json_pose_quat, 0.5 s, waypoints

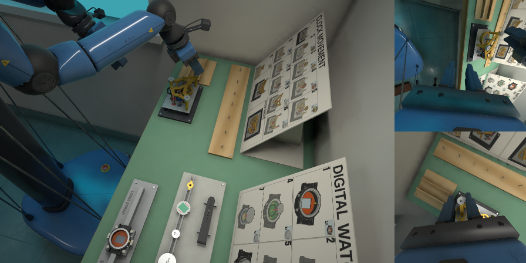R 543 129 979, 46 17 -87, 34 -94 0, 27. L 297 136 988, 58 -21 -79, 71 -36 61, 27. Base. Camera 478 -520 1520, 8 58 -81, 100 -6 5
{"right": {"position": [0.543, 0.129, 0.979], "rotation": [0.044, -0.954, -0.166, -0.247], "gripper": 0.027}, "left": {"position": [0.297, 0.136, 0.988], "rotation": [0.257, 0.799, 0.506, 0.199], "gripper": 0.027}, "base": [0.000, 0.000, 0.000]}

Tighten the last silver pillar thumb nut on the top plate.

{"right": {"position": [0.543, 0.130, 0.985], "rotation": [0.006, -0.985, -0.172, -0.022], "gripper": 0.032}, "left": {"position": [0.297, 0.137, 0.988], "rotation": [0.257, 0.799, 0.507, 0.199]}}
